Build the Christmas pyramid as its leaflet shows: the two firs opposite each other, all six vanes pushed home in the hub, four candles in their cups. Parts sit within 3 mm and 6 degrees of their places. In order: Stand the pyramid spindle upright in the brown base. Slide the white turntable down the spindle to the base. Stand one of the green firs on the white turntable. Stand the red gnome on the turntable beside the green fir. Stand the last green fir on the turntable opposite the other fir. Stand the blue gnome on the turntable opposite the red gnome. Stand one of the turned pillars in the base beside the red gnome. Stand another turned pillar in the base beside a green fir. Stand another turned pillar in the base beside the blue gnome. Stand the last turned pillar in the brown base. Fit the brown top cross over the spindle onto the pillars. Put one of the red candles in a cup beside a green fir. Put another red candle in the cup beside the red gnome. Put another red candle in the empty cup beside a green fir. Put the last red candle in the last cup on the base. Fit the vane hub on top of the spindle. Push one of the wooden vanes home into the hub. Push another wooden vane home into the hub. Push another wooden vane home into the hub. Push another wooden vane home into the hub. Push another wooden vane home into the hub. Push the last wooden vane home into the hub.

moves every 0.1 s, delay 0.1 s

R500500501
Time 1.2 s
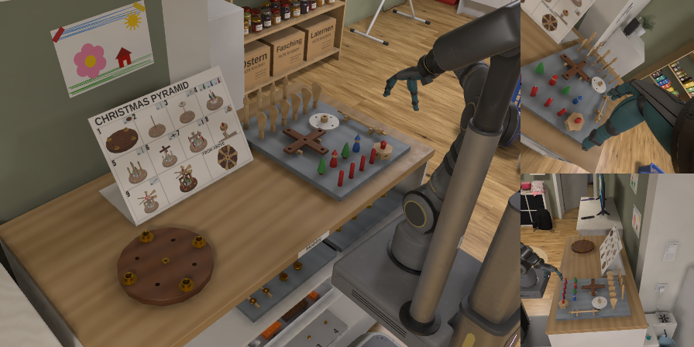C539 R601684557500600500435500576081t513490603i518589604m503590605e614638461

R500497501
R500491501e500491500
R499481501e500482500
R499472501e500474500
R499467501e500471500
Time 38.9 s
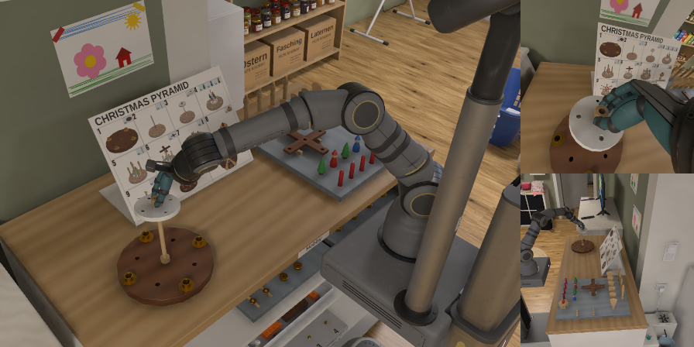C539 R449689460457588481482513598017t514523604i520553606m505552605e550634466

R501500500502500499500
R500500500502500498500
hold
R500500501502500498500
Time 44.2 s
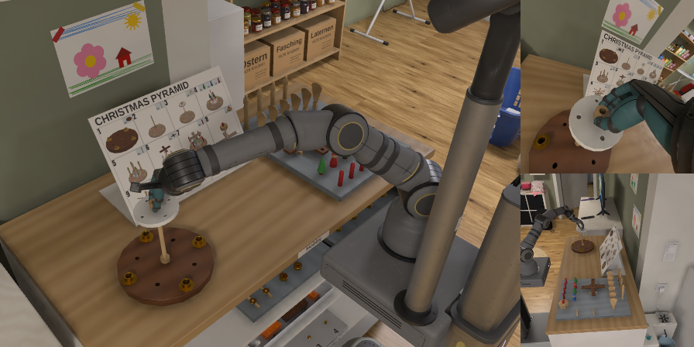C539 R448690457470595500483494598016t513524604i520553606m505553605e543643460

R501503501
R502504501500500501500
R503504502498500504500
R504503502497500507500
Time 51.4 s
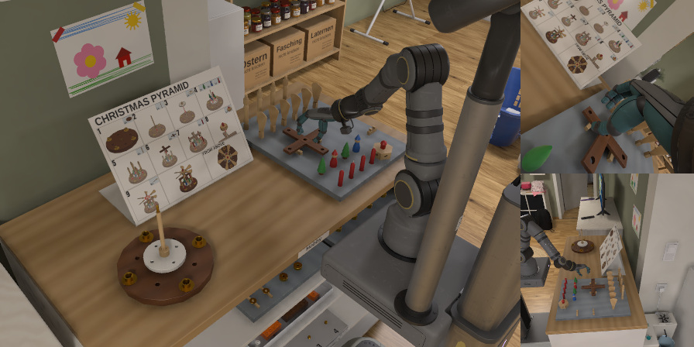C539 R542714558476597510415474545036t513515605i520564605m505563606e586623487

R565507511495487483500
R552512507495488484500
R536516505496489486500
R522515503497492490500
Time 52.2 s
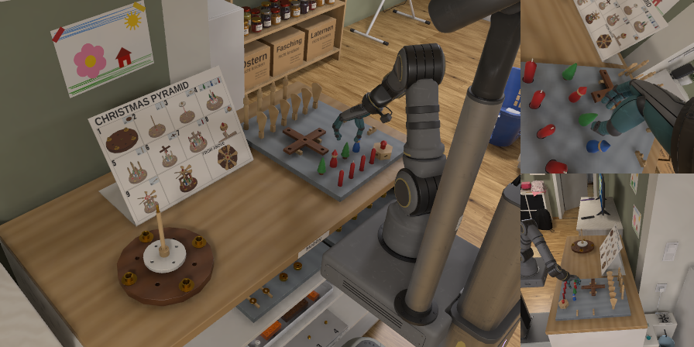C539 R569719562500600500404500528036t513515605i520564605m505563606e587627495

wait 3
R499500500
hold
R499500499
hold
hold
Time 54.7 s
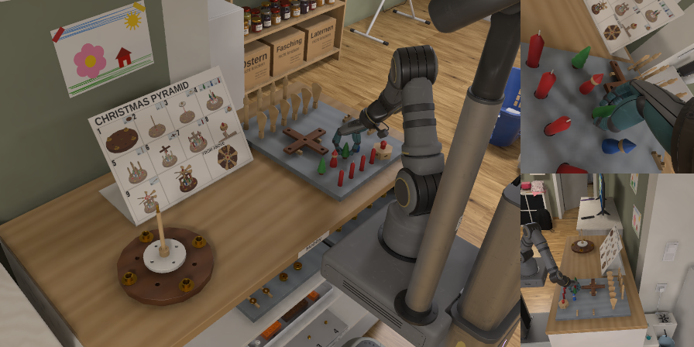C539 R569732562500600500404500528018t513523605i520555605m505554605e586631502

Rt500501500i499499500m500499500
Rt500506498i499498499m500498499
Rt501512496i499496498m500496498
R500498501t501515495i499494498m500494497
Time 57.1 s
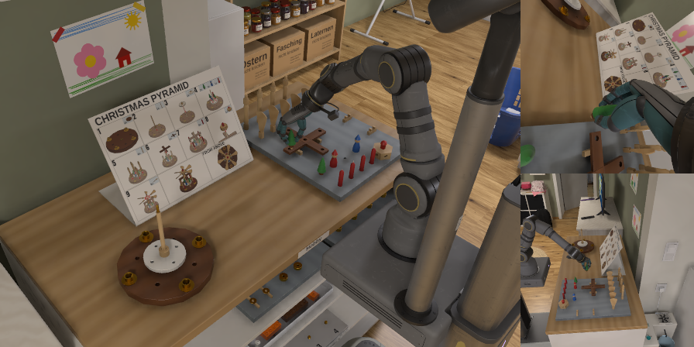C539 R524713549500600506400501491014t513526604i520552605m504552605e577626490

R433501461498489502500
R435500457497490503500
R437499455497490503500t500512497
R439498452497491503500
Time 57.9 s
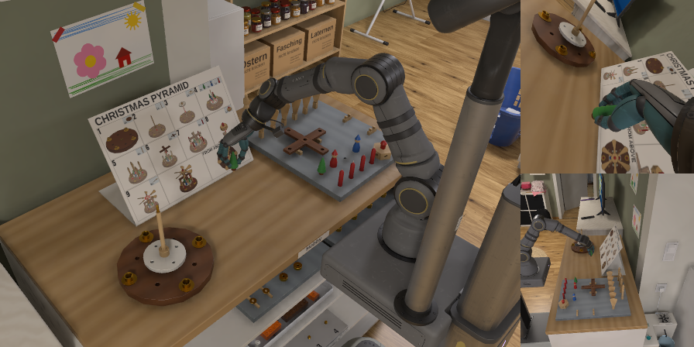C539 R485713522496600500405496470014t512526604i520552605m504552605e564630488

R450492442498494502500
R451491440499494502500
R453490439499495501500e482507485
R455490438500495501500
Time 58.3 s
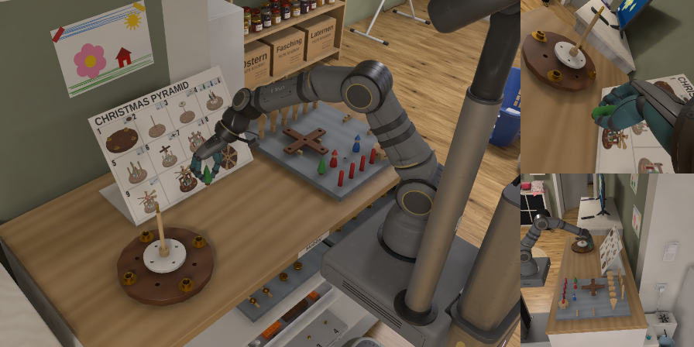C539 R469710504495600498407494464014t512526604i520552605m504552605e558632483

R456490437500495501500
R457491436500495501500
R458493436500495501500
R459498436500495501500
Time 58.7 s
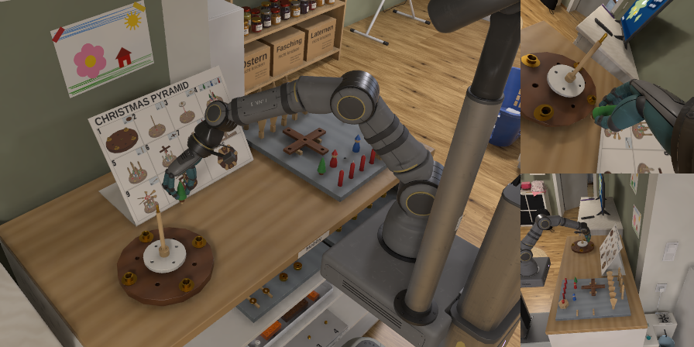C539 R455708484494600498409494459014t512526604i520552605m504552605e552635478

R462505439501495501500
R472519453501496501500
R482530469501497501500
R492534485500498500500
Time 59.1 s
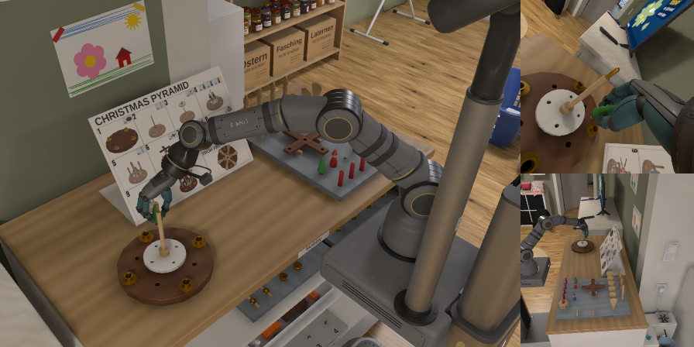C539 R444710466494600498411494454014t512526604i520552605m504552605e543642471

R497531494e491513505
R500521498e495508506
hold
R501504501
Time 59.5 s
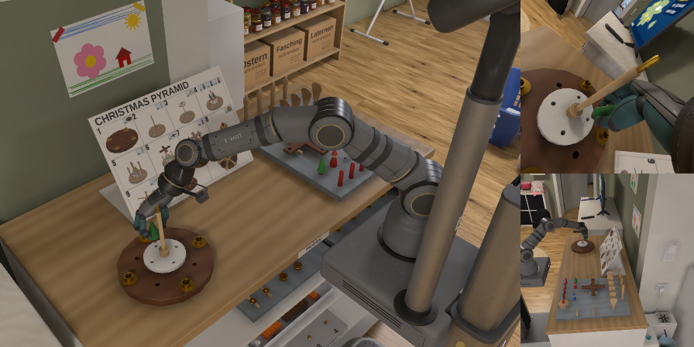C539 R442719464495600498412494453014t512526604i520552605m504552605e540647471

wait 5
R501499501
hold
hold
R501499501
R501500501501500501500
hold
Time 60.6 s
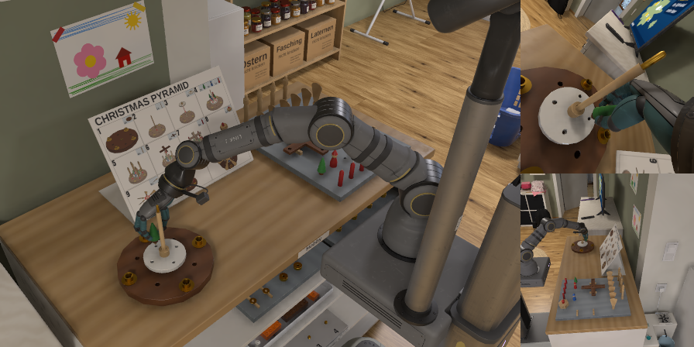C539 R442720464494600498412494453014t512526604i520552605m504552605e540647471

R501502501502500501500
R501503501502500501500
R501505501
R501505501
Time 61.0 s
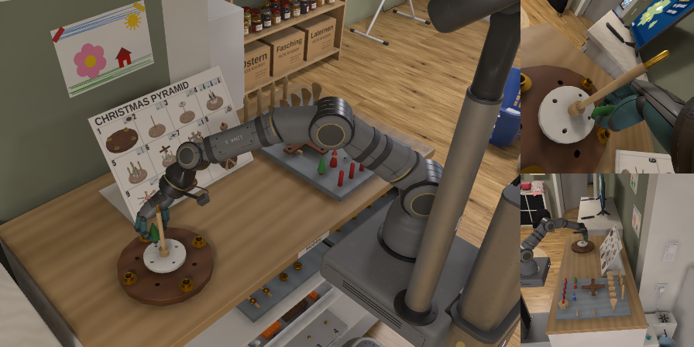C539 R442721464493600500412494453014t512526604i520552605m504552605e540647471

R501506501
R501507501
R501507500
R501505500
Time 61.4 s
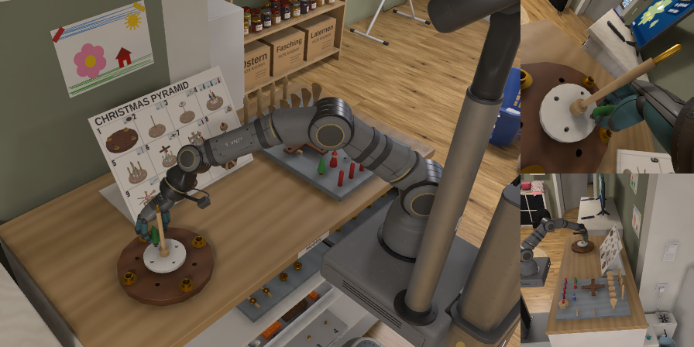C539 R443723464493600501412494453014t512526604i520552605m504552605e540647471

R500503501
hold
hold
hold
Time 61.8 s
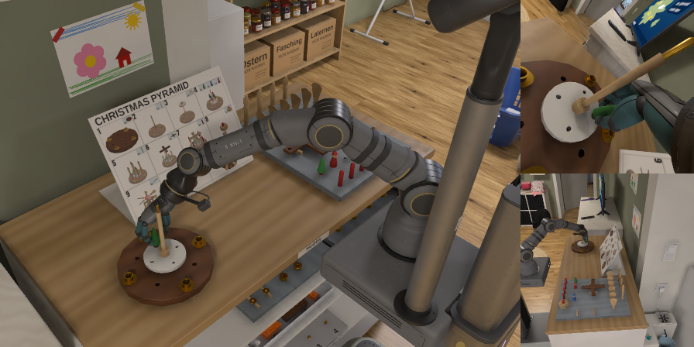C539 R442724464493600501412494453014t512526604i520552605m504552605e539648471

hold
Rt501506498i499497499m500496498
Rt499500500i500499500m500499500
Rt500499500i500501500m500501500
Rt500499500i500502500m500502500
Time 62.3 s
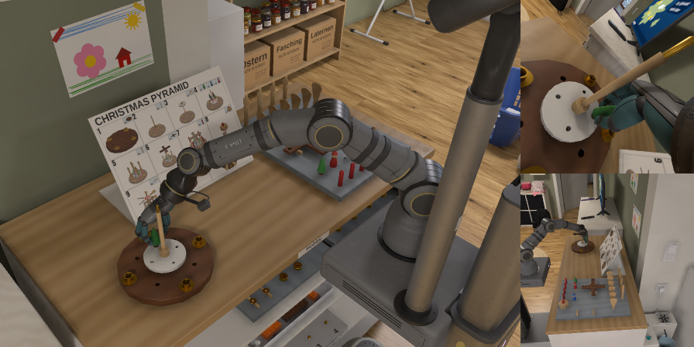C539 R442724464493600501412494453015t512525604i520552605m504552605e539648471

Rt500498500i500503500m500503500
Rt500497500i500503500m500503500
Rt500492500i500508500m500508500
Rt501492500i500508500m500508500
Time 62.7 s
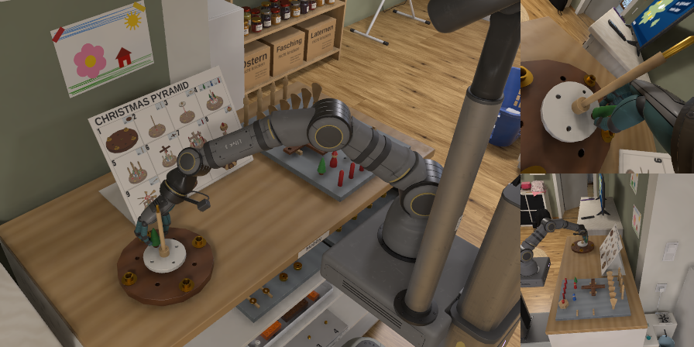C539 R442724464493600501412494453020t512523605i520555605m504555605e539648471

Rt501494500m501507500
hold
hold
Ri500501500
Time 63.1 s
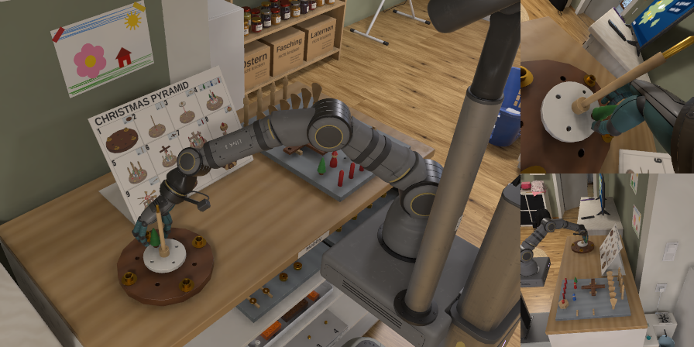C539 R442724464493600501412494453035t513515605i520563605m505563605e539648471

R501493500
R501483500
R501468502
R502455504499501500500
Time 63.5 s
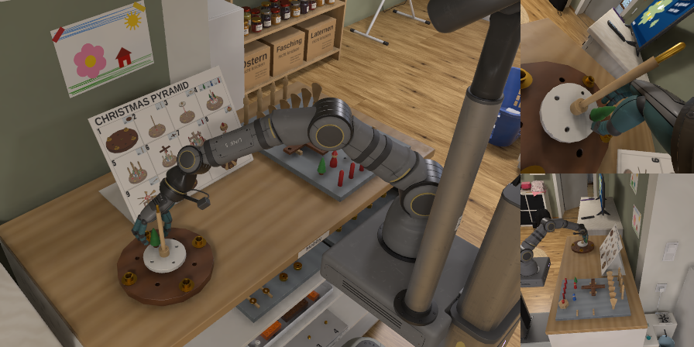C539 R442722464493600501412494453036t513515605i520564605m505564605e539647471

R507455517498503499500
R514468536496506499500
R523486553496508499500
R531503561496508499500
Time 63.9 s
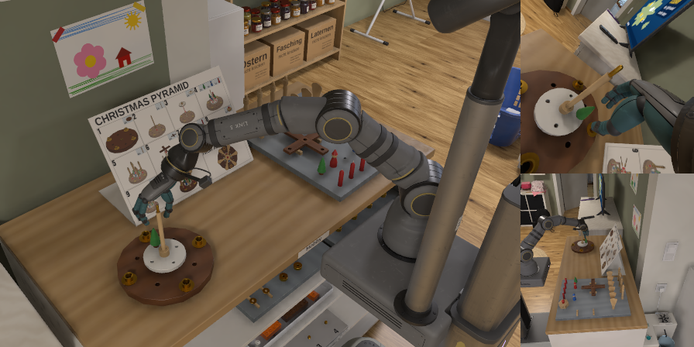C539 R445710470494600499410494456036t513515605i520564605m505564605e543642471

R538512562497507499500t500501500i500499500m500499500e521486528
R544517559498506499500
R549516556499506499500
R554514551500505499500
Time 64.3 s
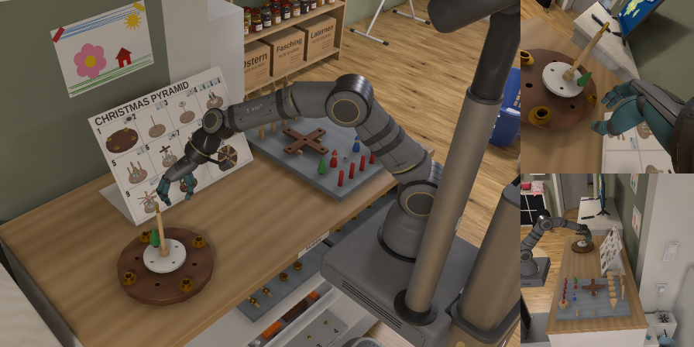C539 R456713488494600496407493464035t513515605i520563605m505563605e549638479

R558511547502504500500
R562509544503504500500
R564507541503504500500
R566505538503503500500
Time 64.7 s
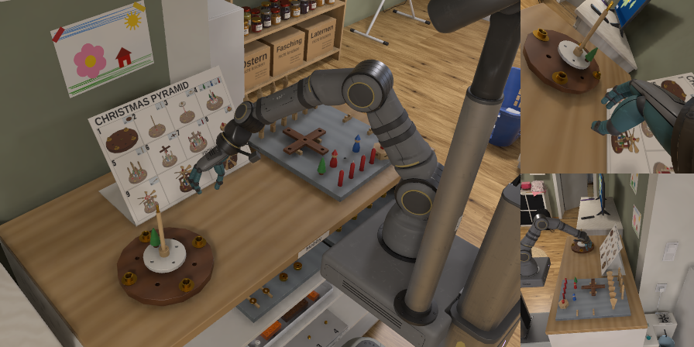C539 R474717503493600498405493468034t513516605i520563605m505563605e559632484

R567503536503503499500
R568501535504503499500
R568499535504503499500
R568498535504503500500
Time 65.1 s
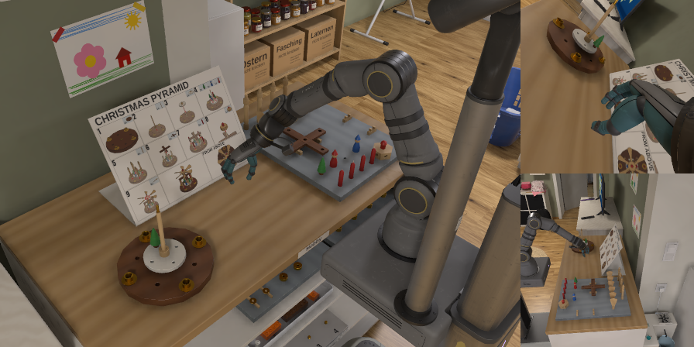C539 R494718514493600502404494471034t513516605i520563605m505563605e569627484

R567497535504504500500
R567496535504504499500
R567495536505504499500
R566494536505505499500
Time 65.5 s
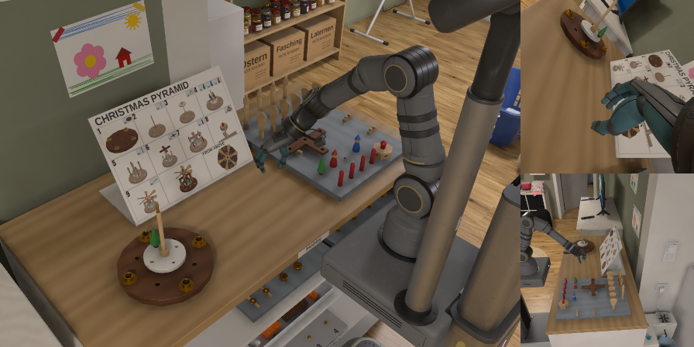C539 R515717525493600507403495475034t513516605i520563605m505563605e578623482

R566493537505505499500
R565493538504506499500
R564495539504506499500
R564497540505507498500
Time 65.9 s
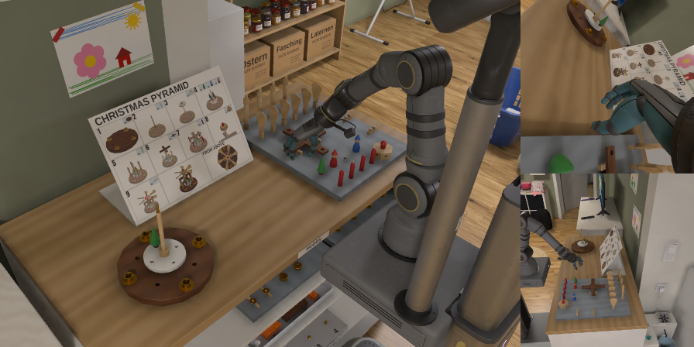C539 R535715536494599512402497480034t513516605i520563605m505563605e584621481

R560501539505507498500
R555505536505508498500
R543511529504507498500
R530516520504506499500
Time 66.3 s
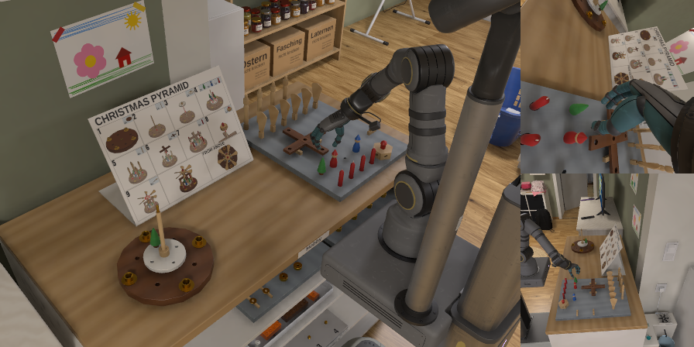C539 R554715548497598518401499488034t513516605i520563605m505563605e587622484

R517516512503504499500
hold
R503505503
hold
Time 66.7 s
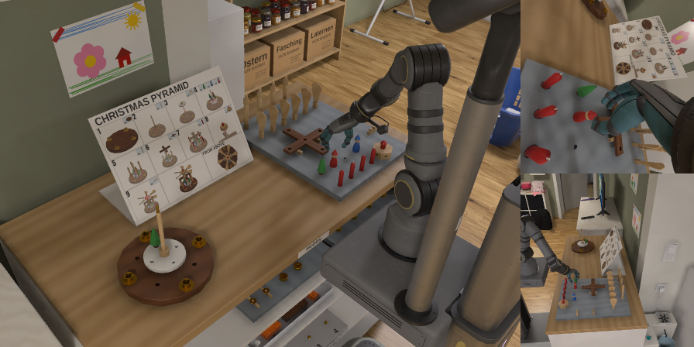C539 R559719552498598520400500492034t513516605i520563605m505563605e587623488

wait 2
R500500500
R500505500
R500514500500501500500
R499525500e499507516
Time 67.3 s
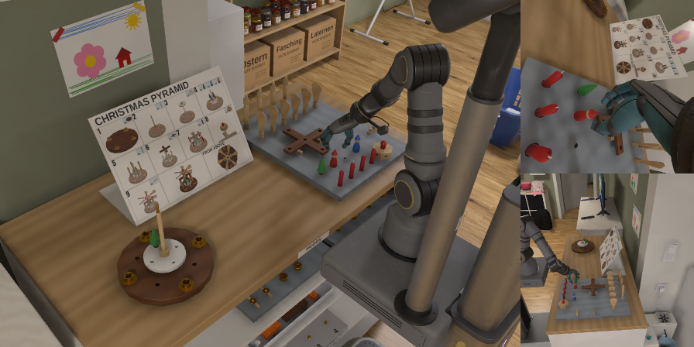C539 R560720552498598521400500492034t513516605i520563605m505563605e586623488

R499533500
R500535500
R500533500
R500525500
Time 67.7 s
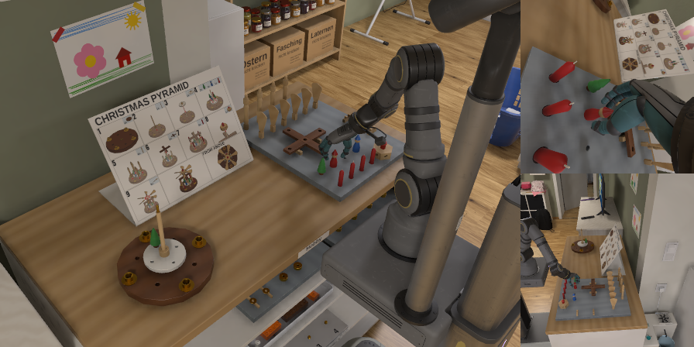C539 R559730552498598521400500493034t513516605i520563605m505563605e586626493

hold
hold
hold
Rt500505500i500495500m500495500
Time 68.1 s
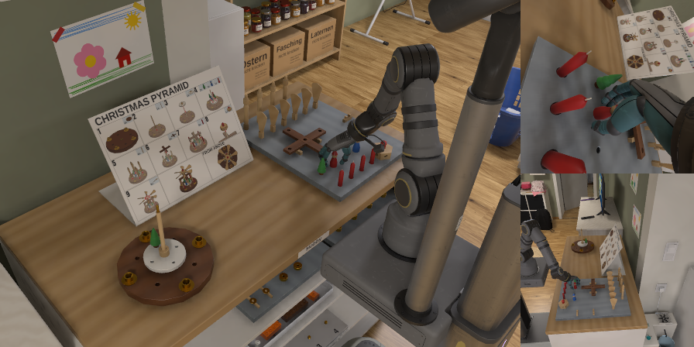C539 R560735552499598521400500493034t513516605i520563605m505563605e585628497

hold
R500500501t500505500i500495500m500495500
Rt500505500i500495500m500494500
Rt500505500i500495500m500495500
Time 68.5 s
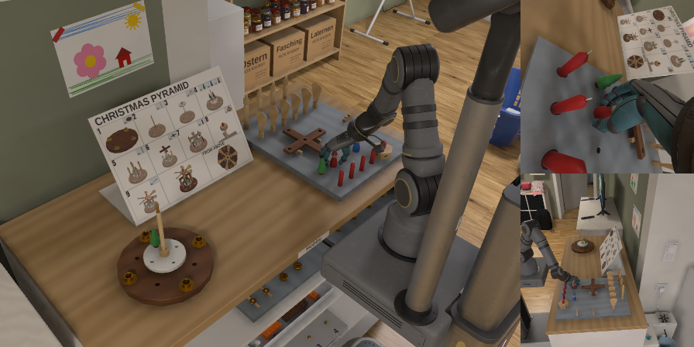C539 R560735552499598521400500493025t513520605i520558605m505558605e585628497

Rt500505500i500495500m500494500
R500500500t500505500i500495500m500494500
Rt500501500i500499500m500499500
Rt500506498i499498499m500498498
Rt501510497i499496499m500497498
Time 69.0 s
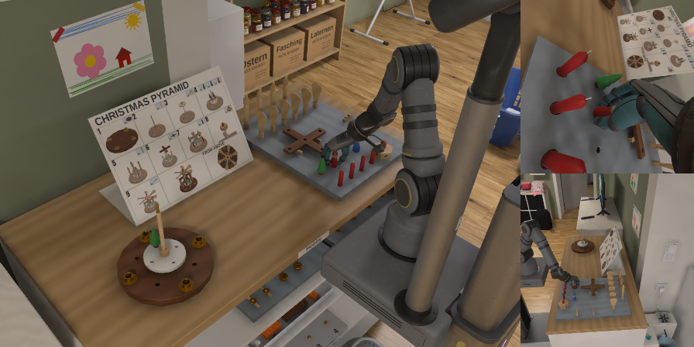C539 R560735552499598521400500493017t513523605i520553606m505553606e585628498

Rt501512496i499495498m500495497
hold
R500495500i499493498m499494498
R500486501
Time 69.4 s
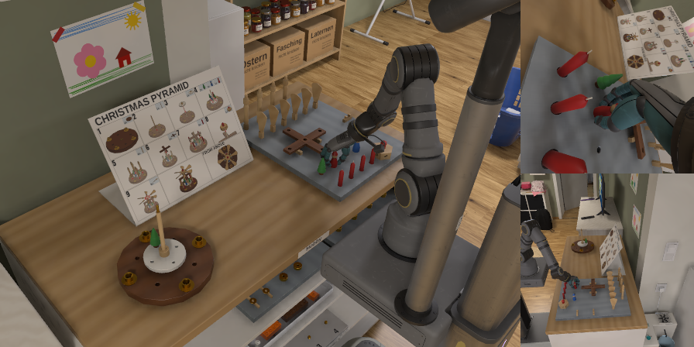C539 R560735552499598521400500493015t513525604i520554605m506553605e585628498

R500482500
hold
R500492500
hold
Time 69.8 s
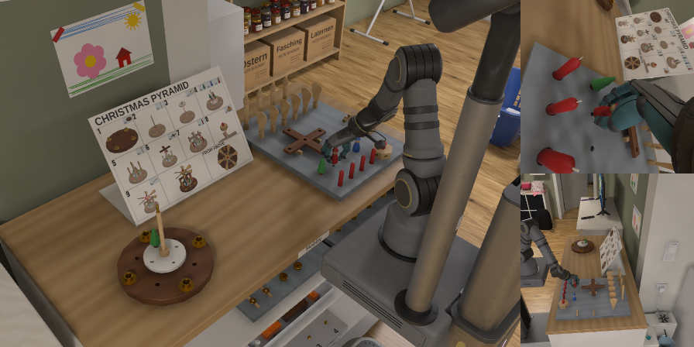C539 R560731552499598521400500493015t513525604i520553605m505552605e585627495

R500499501
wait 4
R499500500
hold
hold
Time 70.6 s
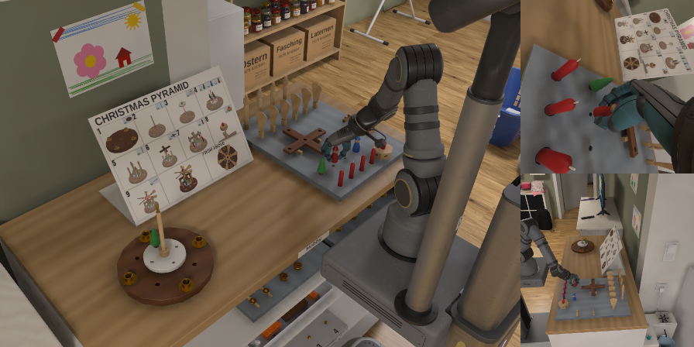C539 R560730552499598521400500493015t513525604i520553605m505552605e586626494

R499489500
R497477500501500501500
R487463497502499503500
R475456492504498505500
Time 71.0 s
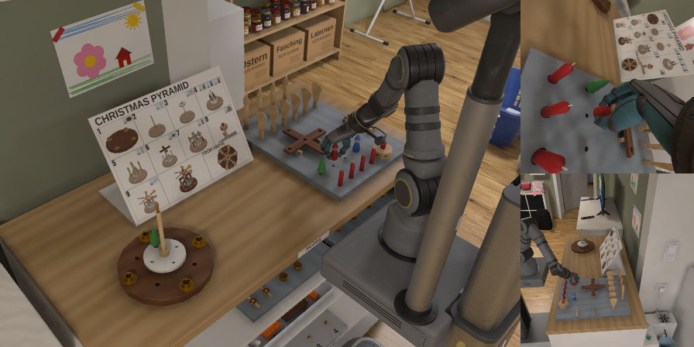C539 R559726552498598521400500493015t513525604i520553605m505552605e586625493

R458462486504498506500
R445474480504498506500
R436488476503499506500
R432497472503499506500
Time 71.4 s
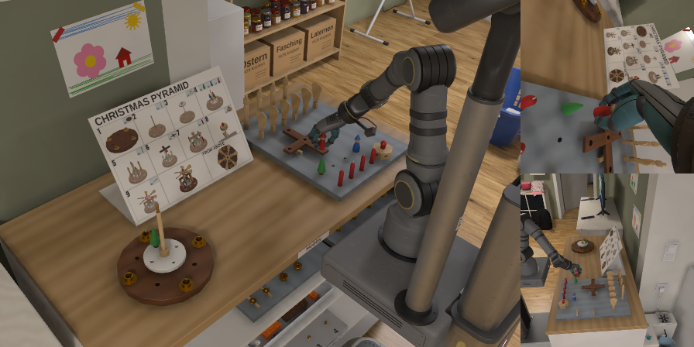C539 R546715548492596525401494491015t513525604i520553605m505552605e587622483

R431503470502499506500
R431505468501499505500
R432506466500499505500t500511497m501496498
R433505465500500504500
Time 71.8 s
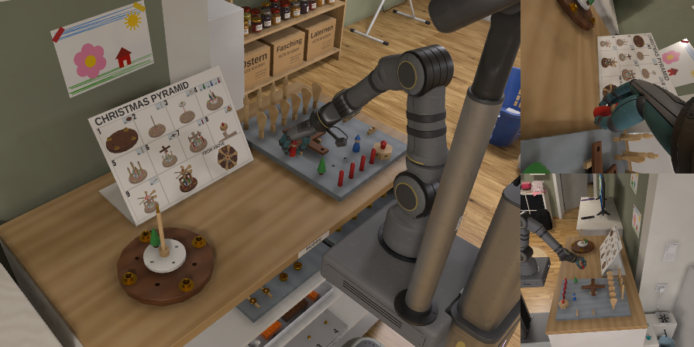C539 R525716539487595527401489490015t513525604i520553605m505552605e584621480

R434504464499500504500
R434504464499501504500
R434503463498500504500
R434502462498501504500
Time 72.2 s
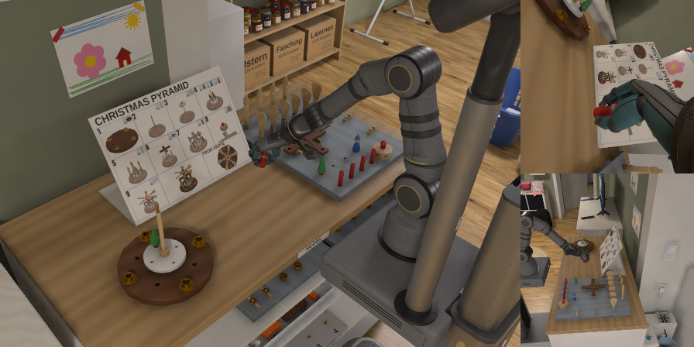C539 R504718528483595527402485491015t512525604i520553605m506552605e579622481

R435500461498501503500
R435499460498501503500
R436498460498501503500
R436497459497501503500
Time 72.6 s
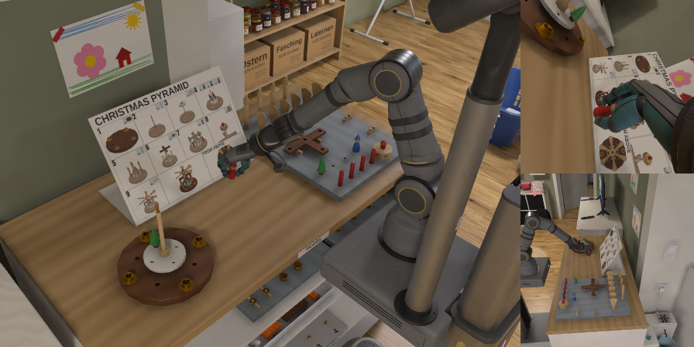C539 R484718516480595525402482492015t512525604i520553605m506552605e571625482

R437495458497502502500
R438493457497502502500
R439491456497503502500
R440489455497503502500
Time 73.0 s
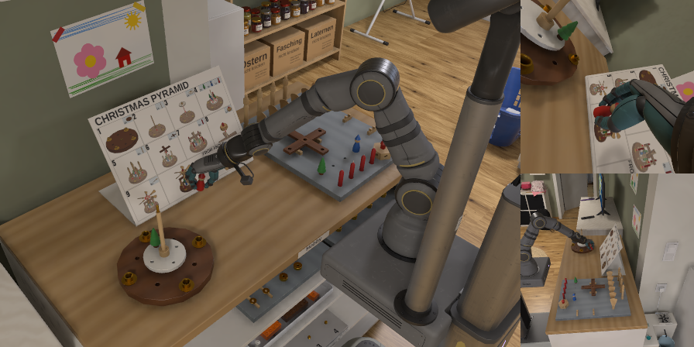C539 R464717503479595522402480494015t512525604i520553605m506552605e561629481

R441486454497504502500
R443483453497504502500
R446478452497505501500
R451473450497506500500
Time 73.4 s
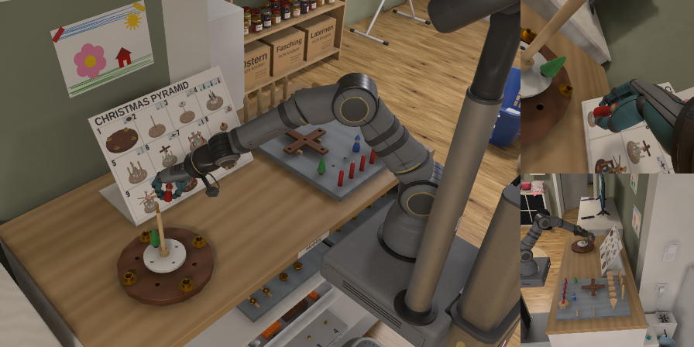C539 R446713489479596520402479499015t512525604i520553605m506552605e551635475

R458466449497508499500
R467459448496510498500t502510498
R479452448496512497500
R493450448497515495500
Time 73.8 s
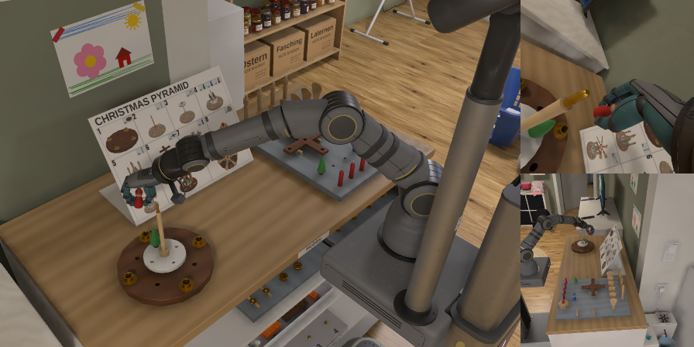C539 R432703473482597519402480508015t513525604i520553605m506552605e544642469

R510458449497519493500
R524474452498522491500
R529504462498521490500
R527533474499518491500
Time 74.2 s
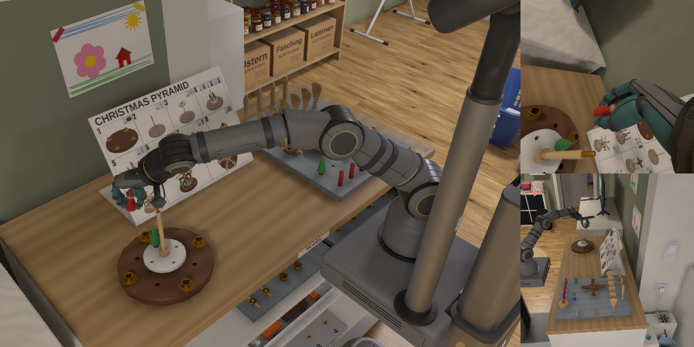C539 R435691457493598518405488528015t513525605i520553605m506552605e541644460

R519555486499514493500
R512565493500510495500
R507564497500507496500e489519495
R504557499e489518497
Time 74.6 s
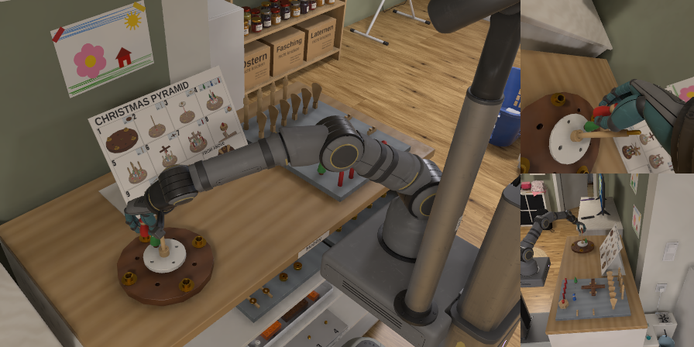C539 R441707451503598517409496542015t513525605i520553605m506552605e541647453

R502546501
R501535501
R501522501
hold
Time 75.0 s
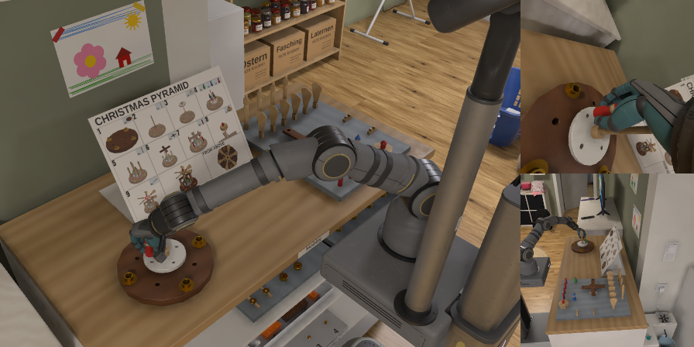C539 R442721451505598517410497544015t513525605i520553605m506552605e537652452

hold
hold
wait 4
R501498501
hold
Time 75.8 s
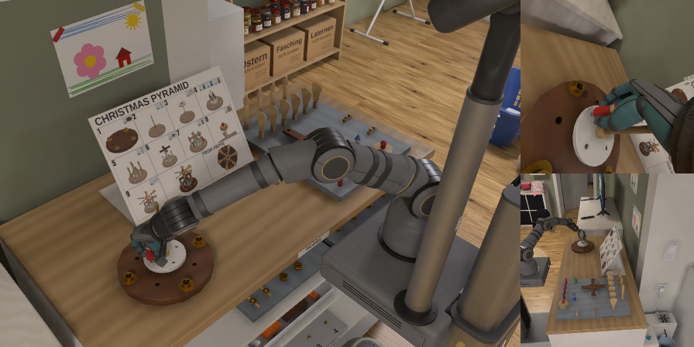C539 R442723451505598517410497544015t513525605i520553605m506552605e537653452

hold
hold
Rt502511497i499493498m499496500
hold
hold
